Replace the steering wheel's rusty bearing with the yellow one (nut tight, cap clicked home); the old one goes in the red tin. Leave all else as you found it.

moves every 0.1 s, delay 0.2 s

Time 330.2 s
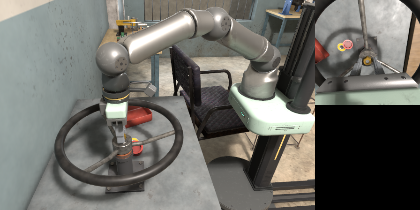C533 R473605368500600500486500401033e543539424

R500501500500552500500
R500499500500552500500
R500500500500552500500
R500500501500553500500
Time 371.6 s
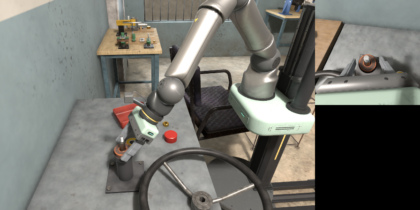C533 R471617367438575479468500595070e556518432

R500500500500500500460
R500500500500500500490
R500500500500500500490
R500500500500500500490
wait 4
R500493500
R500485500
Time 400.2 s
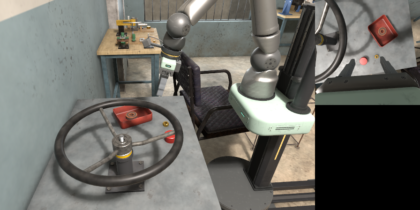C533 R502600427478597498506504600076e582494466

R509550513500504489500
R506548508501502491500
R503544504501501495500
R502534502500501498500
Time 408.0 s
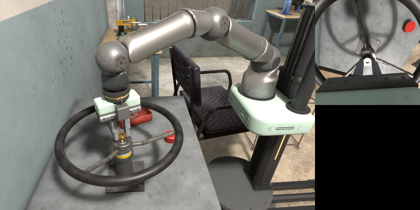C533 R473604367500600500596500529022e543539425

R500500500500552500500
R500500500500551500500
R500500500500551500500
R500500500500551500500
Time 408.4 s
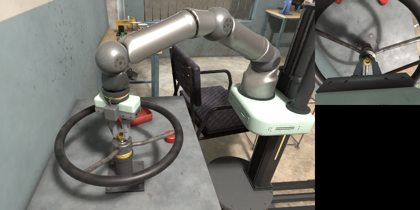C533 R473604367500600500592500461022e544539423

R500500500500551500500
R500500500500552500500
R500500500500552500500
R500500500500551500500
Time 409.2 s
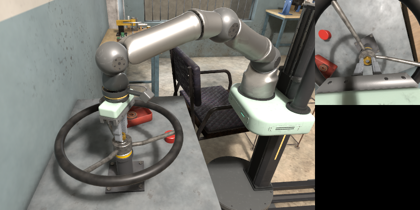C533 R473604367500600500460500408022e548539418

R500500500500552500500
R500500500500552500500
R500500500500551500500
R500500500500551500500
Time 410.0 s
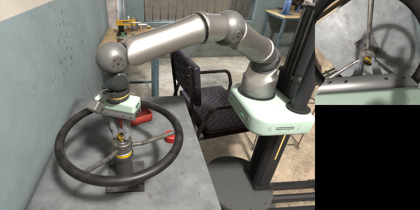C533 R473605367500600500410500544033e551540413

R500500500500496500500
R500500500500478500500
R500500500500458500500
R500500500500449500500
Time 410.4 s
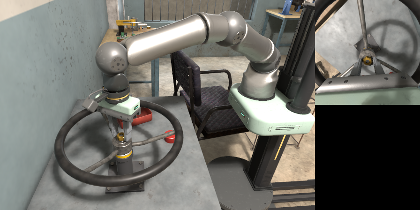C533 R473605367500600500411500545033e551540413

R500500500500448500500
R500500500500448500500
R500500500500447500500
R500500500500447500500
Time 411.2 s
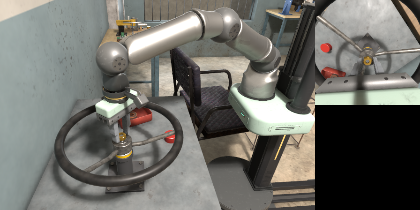C533 R473605367500600500451500413033e548539418

R500500500501448500500
R500500500500448499500
R500499500500447500500
R500500500500447500500
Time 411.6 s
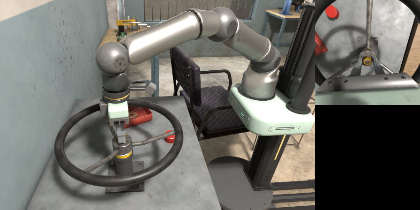C533 R473605367500600500528500404033e546539420

R500500500500448500500
R499500500500448500500
R500500499500448500500
R500500500500448500500
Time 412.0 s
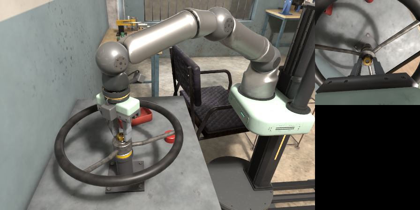C533 R473605368500600500589500454033e544539423

R500500501500448500500
R500500500500448500500
R500501500500448500500
R500501500500448500500
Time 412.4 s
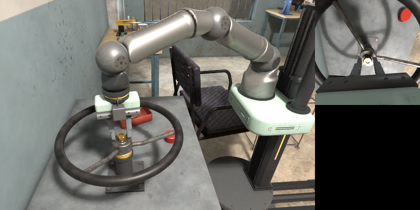C533 R473604367500600500595500532033e542539426

R500500500500447500500
R500500500500447500500
R500500500500452500500
R500500500500471500500
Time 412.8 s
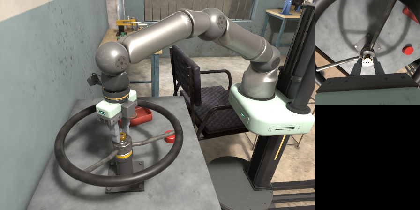C533 R473605367500600500542500591033e540540428

R500500500500490500500
hold
R500500500500500500467
hold
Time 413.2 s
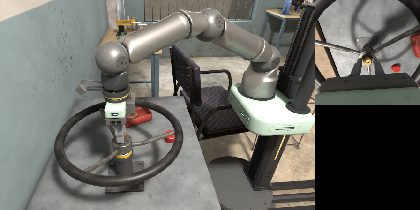C533 R473605367500600500497500600033e539541429

hold
hold
hold
hold
R500500500500522500500
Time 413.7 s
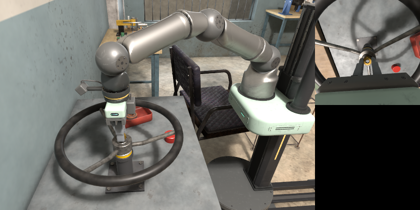C533 R473605367500600500497500600022e539541429

R500500500500545500500
R500500500500552500500
R500500500500552500500
R500500500500552500500
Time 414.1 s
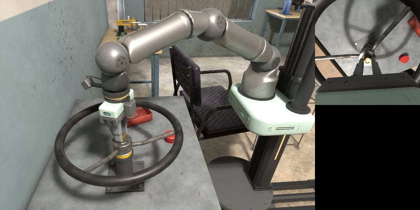C533 R473605367500600500548500588022e540540427

R500500500500552500500
R500500500500553500500
R500500500500553500500
R500500500500552500500
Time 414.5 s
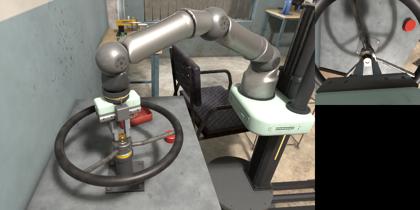C533 R473605367500600500594500535022e542539426

R500500500500552500500
R500500500500552500500
R500500500500552500500
R500500500500552500500
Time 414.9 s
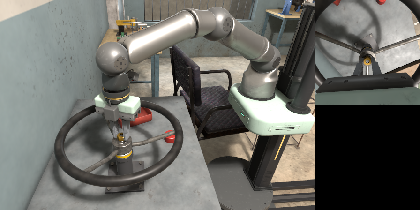C533 R473605367500600500590500457022e544539423

R500500500500553500500
R500500500500553500500
R500500500500552500500
R500500500500552500500
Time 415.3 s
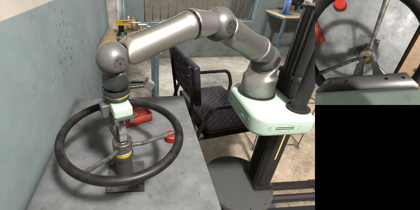C533 R473605367500600500522500402022e546539420

R500500500500552500500
R500500500500552500500
R500500500500552500500
R500500500500553500500
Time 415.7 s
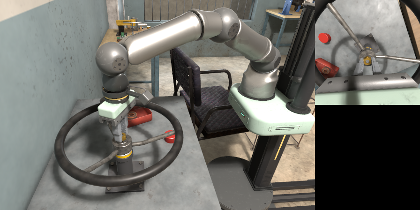C533 R473605367500600500454500411022e547539418

R500500500500553500500
R500500500500552500500
R500500500500552500500
R500500500500552500500
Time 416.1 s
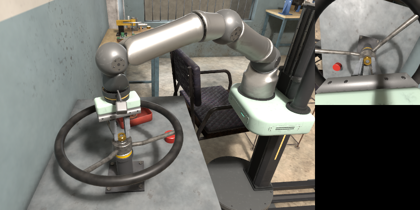C533 R473605367500600500402500482022e549540415

R500500500500549500511
R500500500500530500500
R500500500500510500500
hold
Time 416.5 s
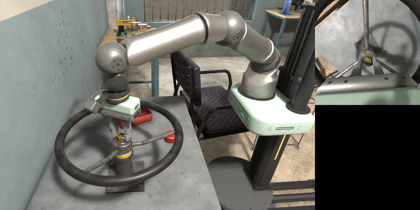C533 R473605367500600500411500546033e551540413

R500500500500496500500
R500500500500478500500
R500500500500458500500
R500500500500449500500
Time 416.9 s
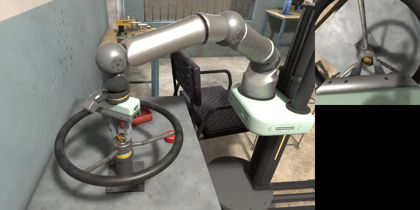C533 R473605367500600500409500541033e551540413

R500500500500448500500
R500500500500448500500
R500500500500447500500
R500500500500447500500
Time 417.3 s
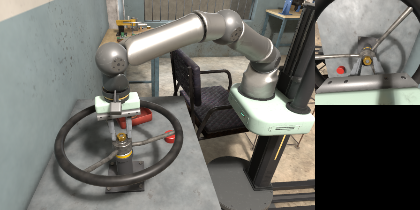C533 R473605367500600500410500457033e549539416

R500500500500448500500
R500500500500448500500
R500500501500448500500
R500500500500448500500
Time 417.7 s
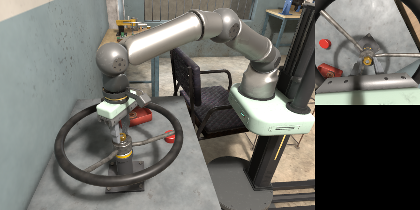C533 R473605367500600500469500405033e547539419

R500500500500448500500
R500500500500447500500
R500499500501447500500
R500500500501448500500
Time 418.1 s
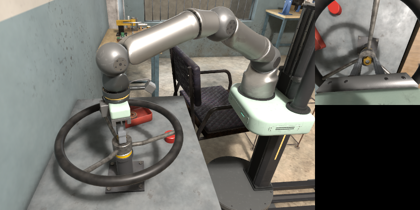C533 R473605367500600500538500407033e546538421

R500501500500448500500
R500500501500448500500
R500500500500448500500
R500500500500448500500
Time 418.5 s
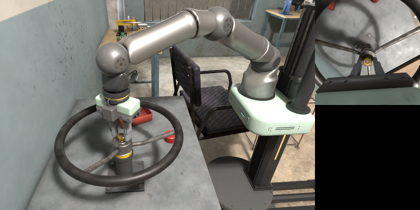C533 R473605367500600500596500473033e544539424

R500500500500448500500
R500500500500447500500
R500500500500447500500
R500500500500448500500
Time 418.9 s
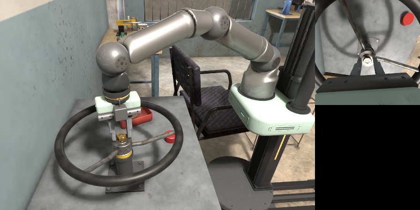C533 R473605367500600500591500541033e542539426

R500501500500448500500
R500500500500448500500
R500499500500452500500
R500500500500470500500
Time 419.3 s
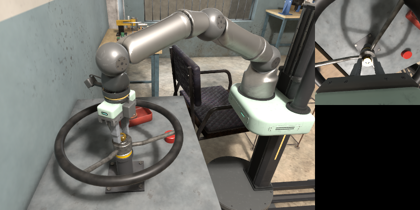C533 R473605367500600500533500594033e540540428

R500501499500490500500
hold
R500500500500500500467
hold
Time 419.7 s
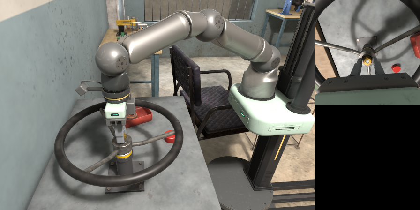C533 R473605367500600500497500600033e539541429

hold
hold
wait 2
R500500500500522500500
R500500500500545500500
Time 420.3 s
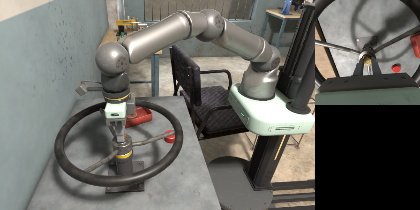C533 R473605367500600500497500600022e539541429

R500500500500552500500
R500500500500552500500
R500500500500552500500
R500500500500552500500
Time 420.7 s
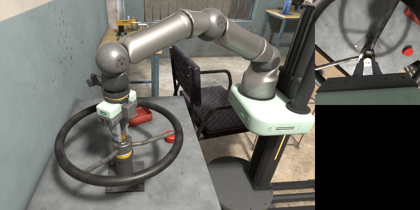C533 R473605367500600500565500576022e541540427

R500500500500552500500
R500500500500552500500
R500500500500553500500
R500500500500553500500
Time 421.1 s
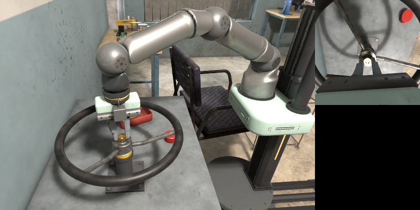C533 R473605367500600500599500516022e542539426

R500500500500552500500
R500500500500552500500
R500500500500552500500
R500500500500552500500
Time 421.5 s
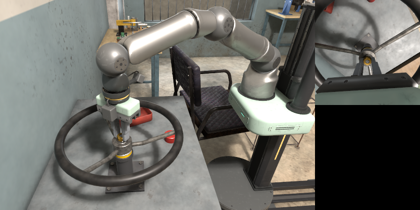C533 R473605367500600500580500440022e544539423

R500500500500553500500
R500500500500553500500
R500500500500552500500
R500500500500552500500
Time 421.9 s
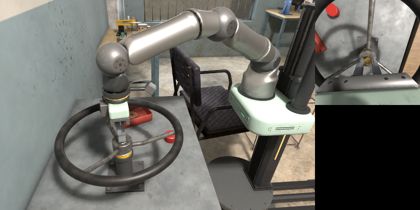C533 R473605367500600500502500400022e546539420

R500500500500552500500
R500500500500552500500
R500500500500552500500
R500500500500553500500
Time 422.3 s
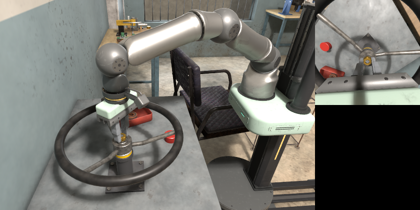C533 R473605367500600500437500422022e548539418

R500500500500553500500
R500500500500552500500
R500500500500552500500
R500500500500549500511
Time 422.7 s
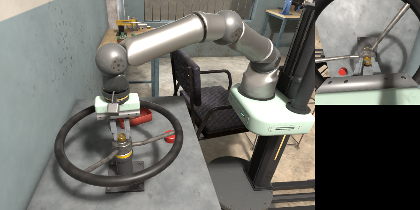C533 R473605367500600500400500502022e550540415

R500500500500530500500
R500500500500510500500
hold
R500500500500496500500
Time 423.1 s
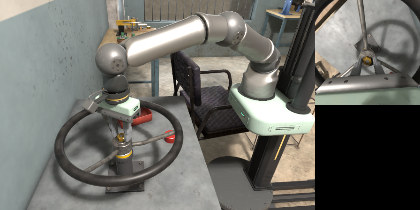C533 R473605367500600500412500547033e550540413

R500500500500477500500
R500499500500458500500
R500499500500449500500
R500500500500448500500
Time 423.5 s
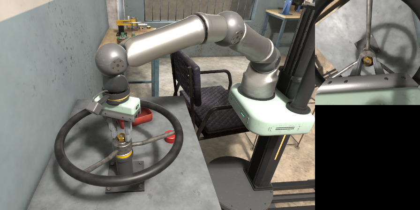C533 R473605367500600500403500525033e550540414

R500501501500448500500
R500500500500447500500
R499500500500448500500
R500500500500448500500
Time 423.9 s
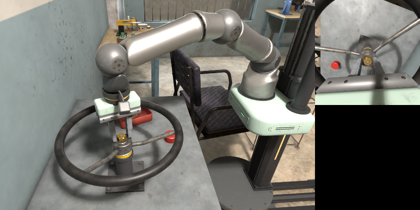C533 R473605367500600500421500439033e548539417

R500500500500448500500
R500500500500448500500e498500503
R500500500500448500500
R500500500500447500500
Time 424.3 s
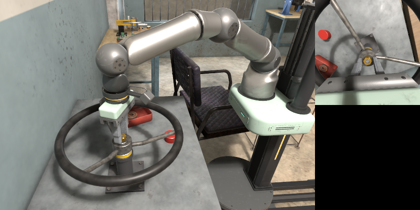C533 R473605367500600500478500402033e547539419

R500500501500448499500
R500500500500448499500
R500500500500448500500
R500500500500447501500
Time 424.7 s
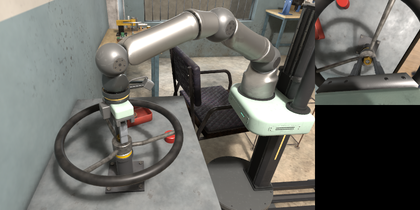C533 R473605367500600500555500417033e546539421

R500500500500447500500
R500500500500448500500
R500500500500448500500
R500500500500448500500
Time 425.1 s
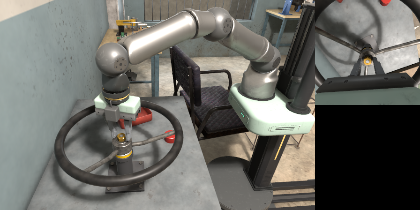C533 R473605367500600500599500483033e544539423

R500501500500448500500
R500500500500448500500
R500500500500448500500
R500500499500447500500
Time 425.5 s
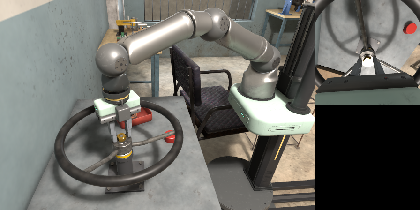C533 R473605367500600500581500559033e542540426

R500500500500447500500
R500500500500452500500
R500500500500470500500
hold
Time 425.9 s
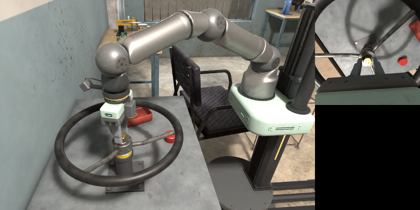C533 R473605367500600500514500599033e540541428

hold
R500500500500500500467
hold
hold
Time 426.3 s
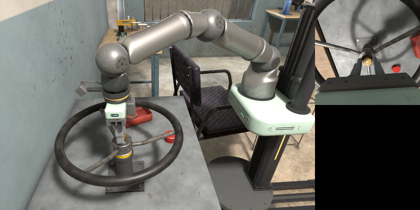C533 R473605367500600500496500600023e539541429

hold
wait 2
R500500500500523500500
R500500500500545500500
R500500500500552500500
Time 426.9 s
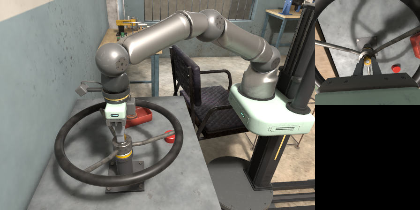C533 R473605367500600500511500599022e540541428

R500500500500552500500
R500500500500552500500
R500500500500552500500
R500500500500553500500
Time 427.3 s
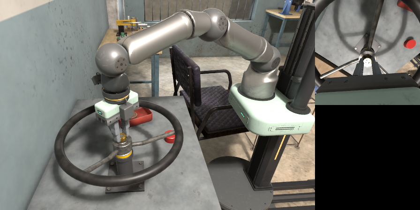C533 R473605367500600500572500569022e541540427

R500500500500553500500
R500500500500552500500
R500500500500552500500
R500500500500552500500
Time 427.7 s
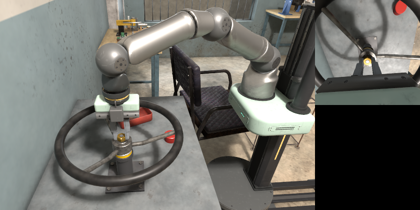C533 R473605367500600500600500496022e543539424

R500500500500552500500
R500500500500553500500
R500500500500552500500
R500500500500552500500
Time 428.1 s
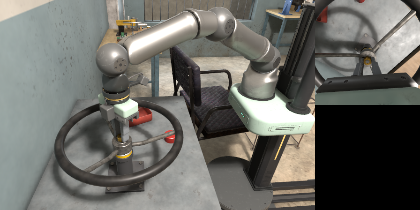C533 R473605367500600500566500425022e545539422

R500500500500553500500
R500500500500552500500
R500500500500552500500
R500500500500553500500
